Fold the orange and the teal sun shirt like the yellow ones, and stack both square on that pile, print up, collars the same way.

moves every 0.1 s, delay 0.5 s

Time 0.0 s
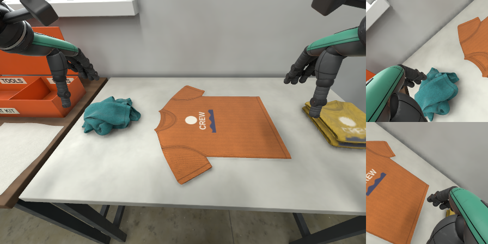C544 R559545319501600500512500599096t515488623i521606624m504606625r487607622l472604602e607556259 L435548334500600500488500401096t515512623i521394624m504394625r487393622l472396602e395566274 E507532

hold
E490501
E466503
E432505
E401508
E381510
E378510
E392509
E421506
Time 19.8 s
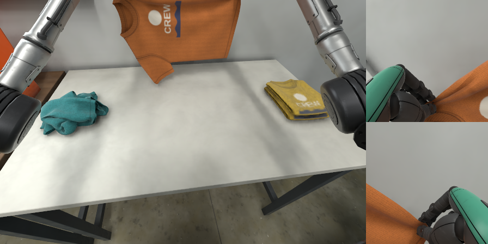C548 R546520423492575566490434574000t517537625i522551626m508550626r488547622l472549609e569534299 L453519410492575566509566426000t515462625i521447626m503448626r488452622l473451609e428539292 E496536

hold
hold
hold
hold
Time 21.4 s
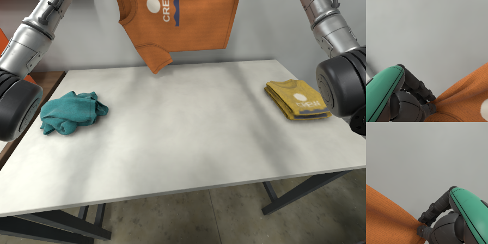C548 R546514427491571570491429570000t517537625i522551626m508550626r488547622l472549609e565529299 L452514415491571570508571430000t515462625i521447626m503448626r488452622l473451609e431535293 E496536

hold
hold
hold
R501505496 L501505496
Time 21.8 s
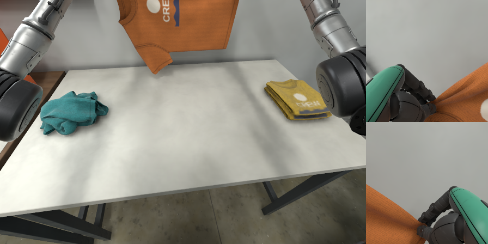C548 R546514427491571570491429570000t517537625i522551626m508550626r488547622l472549609e565529299 L452514415491571570508571430000t515462625i521447626m503448626r488452622l473451609e431535293 E496536

R502510492 L501511493500499500500
R502514491 L501515492e489514496
R502513491 L502514491
R502514487 L501514487
R502514483 L502515483
R503515481 L502515481499500499500
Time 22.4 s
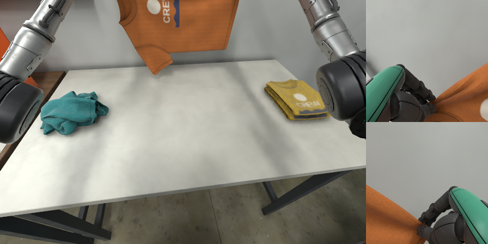C548 R546516426491571570491429570000t517537625i522551626m508550626r488547622l472549609e568533299 L452516413491571570509571430000t515462625i521447626m503448626r488452622l473451609e429538292 E496536

R503514481499500500500 L502515482
R503515482e518516489 L502515482499500500500
R503515482 L502515482
R503515481 L503514482499500500500
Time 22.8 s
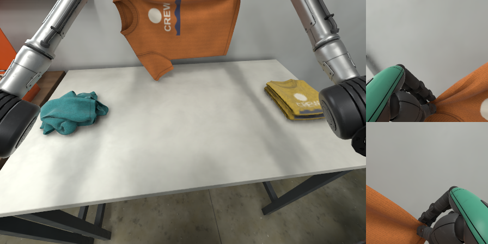C548 R547522420491571570491429570000t517537625i522551626m508550626r488547622l472549609e575543296 L453522408491570570509571430000t515462625i521447626m503448626r488452622l473451609e424545290 E496536

R503515481499500500500 L502515482
R503515482 L503515482499500500500
R503515482 L502515482
R503515482499499500500 L502515482499500500500
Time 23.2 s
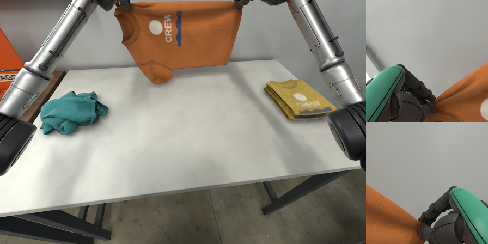C548 R548529413491571570491430570000t517537625i522551626m508550626r488547622l472549609e582551291 L454529400491571570509570430000t515462625i521447626m503448626r488452622l473451609e419553286 E496536

R502514482 L502515482
R502514482499500500500 L503515482499500500500e490510490
R503515482 L503515482
R503515482499500499500 L502515482499500500500
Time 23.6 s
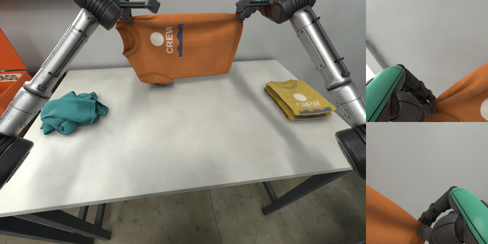C548 R549536405491571569491430571000t517537625i522551626m508550626r488547622l472549609e588558286 L455536392491572569510570429000t515462625i521447626m503448626r488452622l473451609e415559282 E496536

R503515482 L502515482
R502514482499500500500 L502514482499500500500
R502514482 L502514482
R502515482499500500500e513504484 L502515482499500500500
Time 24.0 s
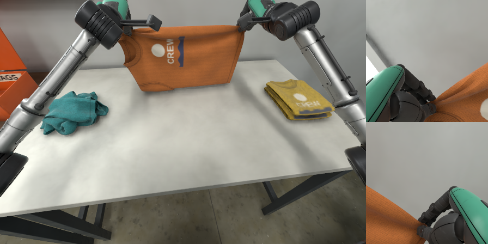C548 R550542397491572569491431572000t517537625i522551626m508550626r488547622l472549609e593563279 L456542384491572568510569428000t515462625i521447626m503448626r488452622l473451609e412564278 E496536

R503515482e514503483 L503515482
R503515482e511505483 L502515482499500500500
R503515482499500500500 L502515482
R502514482 L502515482
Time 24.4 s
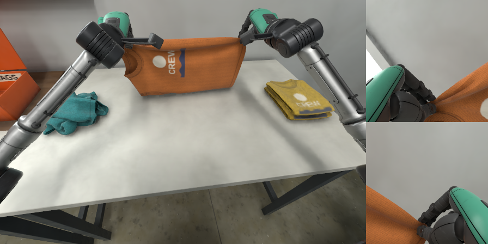C548 R551549389491573568491431572000t517537625i522551626m508550626r488547622l472549609e598568273 L457549376491573568510568428000t515462625i521447626m503448626r488452622l473451609e409569273 E496536

R502514483 L502514483499500500500
R501509489499499499500 L502509489
hold
hold
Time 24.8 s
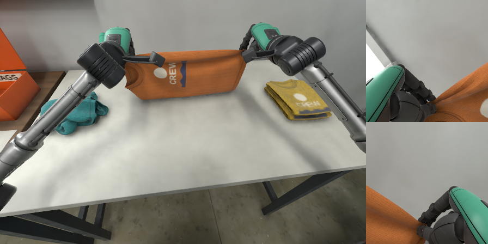C548 R552556381491573567491432573000t517537625i522551626m508550626r488547622l472549609e603570265 L458556369491574567510568427000t515462625i521447626m503448626r488452622l473451609e406573268 E496536

hold
hold
hold
hold
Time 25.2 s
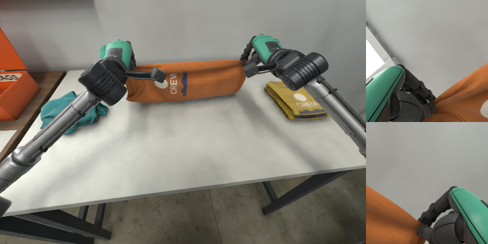C548 R552560376491574567490433573000t517537625i522551626m508550626r488547622l472549609e605571261 L459560364491574567510567427000t515462625i521447626m503448626r488452622l473451609e404576265 E496536

hold
hold
hold
hold
hold
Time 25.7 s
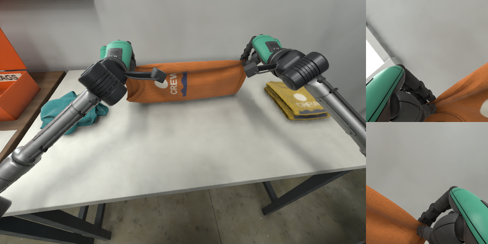C548 R552560376491574566490433574000t517537625i522551626m508550626r488547622l472549609e605570261 L459560364491574566510567426000t515462625i521447626m503448626r488452622l473451609e405576265 E496536

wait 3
R501506492 L501506493
R502512485499501500500 L501512485499500500500e494503491
R503514482 L502514482e493504490
R502513483498500500500 L502513483499499500500e495505490
R502514483 L502515483498500500500
R502515483 L502515483498500500500
R502515483498500500500 L502515483498500500500
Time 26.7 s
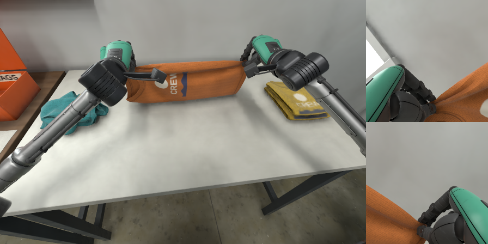C548 R553562374491574566490433574000t517537625i522551626m508550626r488547622l472549609e607571258 L459562362491574566510567426000t515462625i521447626m503448626r488452622l473451609e403576262 E496536

R502514483 L502514483
R503514483498500499500 L501514483499500499500
R502514483 L502515483498500499500
R502514483499500500500 L502514483498500500500
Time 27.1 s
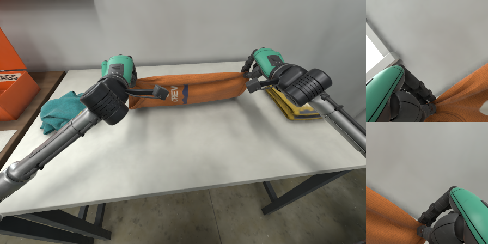C548 R554568367491576565490435575000t517537625i522551626m508550626r488547622l472549609e610572250 L460568354491576565510565425000t515462625i521447626m503448626r488452622l473451609e401579258 E496536

R503515483498500500500 L502514483
R502515483e506496484 L502515483498500500500
R502514483498500500500 L502515483
R502514483 L502514483498499500500e495501490
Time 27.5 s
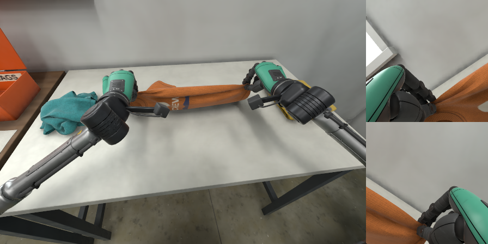C548 R555574359492577563490437577000t517537625i522551626m508550626r488547622l472549609e612572243 L461575347492577563510564424000t515462625i521447626m503448626r488452622l473451609e399581252 E496536

R502514483499500500500 L502514483
R502515483498500499500 L502514483499500500500
R502515483 L502515483498500500500
R502514483499501500500 L502515483498500500500
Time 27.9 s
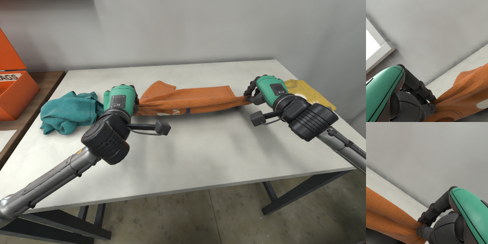C548 R555581352492578561490438578000t517537625i522551626m508550626r488547622l472549609e614571235 L462581340492579561510562422000t515462625i521447626m503448626r488452622l473451609e398583247 E496536

R503514484499501500500 L502514483498500500500
R502511485498500500500 L502511485
R502508487 L501508487
R502507488 L501507488499500500500
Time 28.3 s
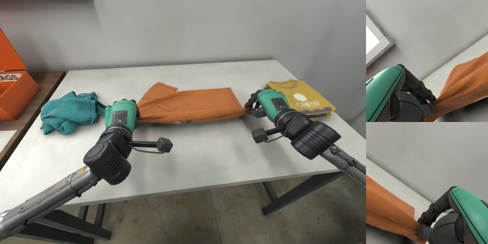C548 R556588344492580559490440579000t517537625i522551626m508550626r488547622l472549609e615571228 L463588332492580560511560421000t515462625i521447626m503448626r488452622l473451609e396584242 E496536

R502507488e500497488 L502507488
R502507488499500499500e501496489 L502507488499500500500
R501507489 L501506489
R501504493 L500503493
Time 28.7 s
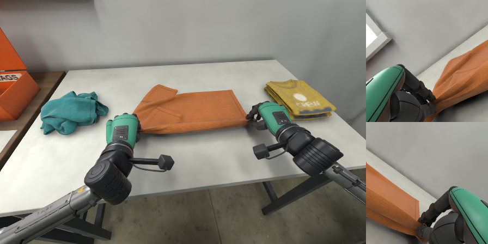C548 R557593338492581558490441581000t517537625i522551626m508550626r488547622l472549609e614572220 L464593325492581558511558420000t515462625i521447626m503448626r488452622l473451609e395584237 E496536

L500501497
hold
hold
hold
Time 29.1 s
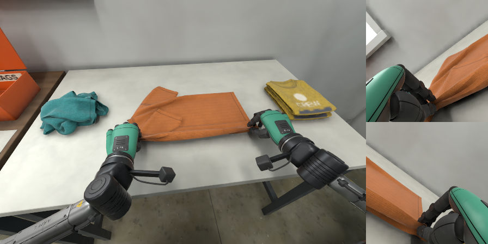C548 R558596332493582557490442581000t517537625i522551626m508550626r488547622l472549609e614571214 L464596320492582557511557419000t515462625i521448626m503448626r488452622l473451609e395585234 E496536

Ri496476488 Lt505462480
Rt502528487i497485493m496494495r499505500l499504501 Lt503472487i498514494m501506496r500496500l499495500
Rt499507496i499502498m497505498r500510500l499512501 Lt501494496i499497499m501494498r499486501l498489501
Rt499492500i500513500m498514500r499521502l500518500 L500500500t500509500i500493499m501488500r500483500l499482500
Rt500488501i503512499m499513500r500515500l501515500 Lt500513500i501486499m501487499r500488500l500484500
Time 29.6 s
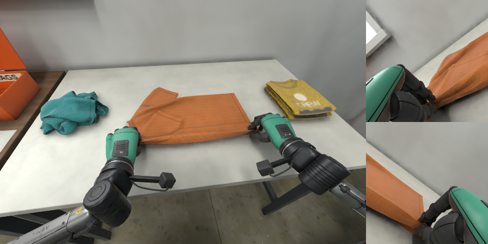C548 R558597331493582557490442581000t517537625i522551626m508550626r488547622l472549609e613571214 L465597319492582557511557419000t515462625i521448626m503448626r488452622l473451609e395585234 E496536

Rt499486501i503514499m499514500r500510499 Lt499515501i501486499m500489500r501492499l501491499
Rt499493501i501507500m499506500r501503498l501504500 Lt500507501i500492500m500495500l501495499
Rt500498500i500502500 Lt500501500i500499500m500499500l501498500
Rt500501500r500501500
Rm500499500 Lr500499500
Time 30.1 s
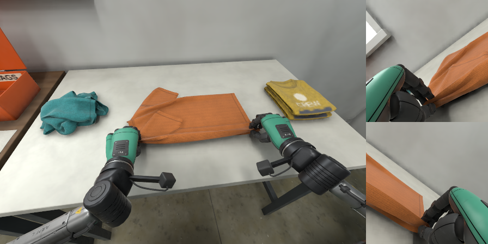C548 R558597331493582557490442581008t516536623i520559626m505559625r487561623l471563610e614571214 L465597319492582557511557419008t516464624i521443626m504440625r487439622l471438610e395585234 E496536

hold
hold
hold
hold
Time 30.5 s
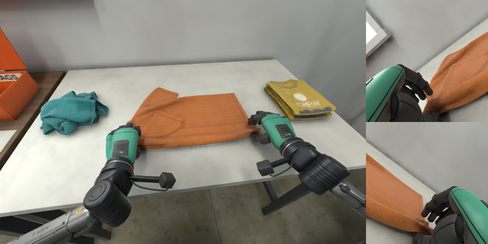C548 R558597331493582557490442581025t515527624i521567625m504567625r487567621l473569610e614571214 L465597319492582557511557419025t515473624i521433625m504433625r488433622l472430609e395585234 E496536

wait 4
R500497497 L500497497
R500494495 L500495495
R500493493 L500494494
R500494493 L501493494
R500494494 L501493494e498498502
R500492495499500500500 L500494494
R503487498495500499500 L499495497499500500500
R504482501492500499500
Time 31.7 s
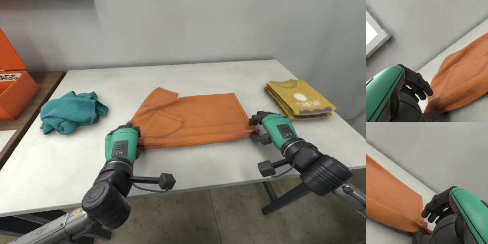C548 R558595330493582557490442581025t515527624i521567625m504567625r487567621l473569610e614570212 L465595317492582557511557419025t515473624i521433625m504433625r488433622l472430609e394585233 E496536

R502487501
hold
hold
hold
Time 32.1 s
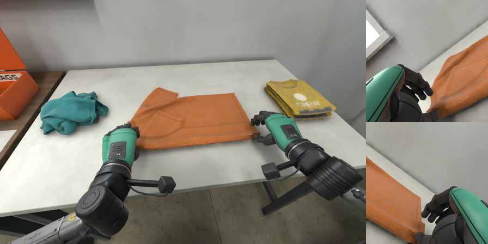C548 R558592327493583556490444582025t515527624i521567625m504567625r487567621l473569610e616566212 L465593315492582557511557419025t515473624i521433625m504433625r488433622l472430609e394584234 E496536

hold
R499495505497499499500t500499500i500501500m500501500r500501500l500501500e507487515 L501494505498500499500t500501500i500499500m500499500r500499500l500499500
R499490510495499499500e512478525 L501488510496500499500
R498489513495500499500 L501485511495500499500
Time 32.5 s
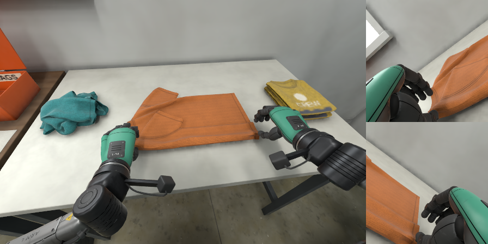C548 R559588327493586551490449585025t515527624i521567625m504567625r487567621l473569610e619561215 L465592315492582556511557418025t515473624i521433625m504433625r488433622l472430609e394584234 E496536

R498489513495500499500 L501485511495500499500
R498488512495499499500 L501485511495501500500
R497490512495499499500 L501486512495501500500
R497494515495500499500 L502491518495500499500
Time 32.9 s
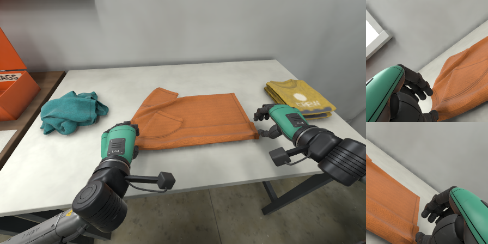C548 R559586329493588548489452587026t515526624i521568625m504567625r487568621l473570610e622557221 L465590317493584554511554417026t515474624i521433625m504432625r488432622l472430609e395584237 E496536

R499498518494500499500e498420539 L503496525494500499500
R499500520494500499500e489427537 L503498529494501499500
R495502523494500499500 L504498535494501499500
R494502528493500499500 L506498541492501499500e519493531
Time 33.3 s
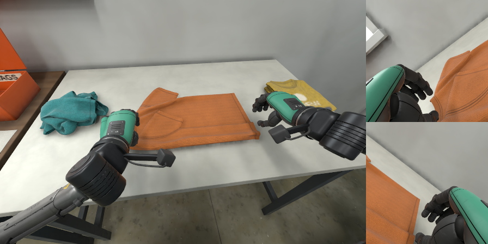C548 R558582335494591541487459590027t515526624i521568625m504568625r487568621l473570610e625544233 L465584322494588547511548413027t515474624i521432625m504432625r488432622l472430609e398585244 E496536

R494501531493500499500 L507497545491501499500e521489533
R494500531493500499500 L506497546492501499500e522488532
R495501530493500499500 L506498546492501499500e523487531
R495500531493500499500 L506498545492500499500e524484531
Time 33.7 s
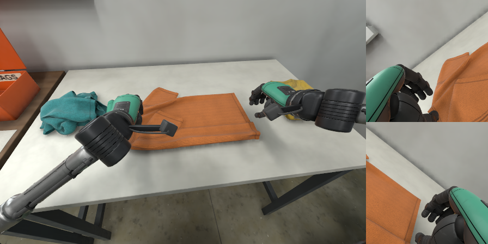C548 R558581343496594533487467594027t515526624i521568625m504568625r487568621l473570610e621515249 L467583334495592539511539409027t515474624i521432625m504432625r488432622l472430609e405585254 E496536

R496500531493500499500e469486527 L506497546492500499500
R496500531493500499500e476498525 L506498546492501499500
R495500532493500499500e482509524 L506498546492501499500
R495500531493500499500e486518524 L506497545492501499500
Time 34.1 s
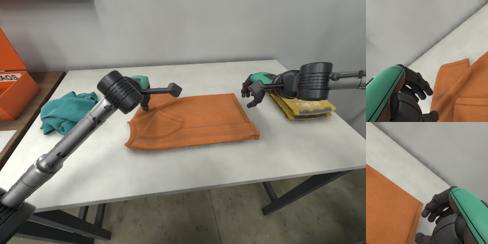C548 R555582356498597522487478597027t515526624i521568625m504568625r487568621l473570610e609501265 L470583353497597525510525404027t515474624i521432625m504432625r488432622l472430609e415580268 E496536

R496506523494500499500e493522518 L504503534494501499500
R498510514497500500500e497520513 L502509521497500499500
R499512509498500500500e496513509 L501513514499500500500
R498511508e493509509 L500513512499501500500
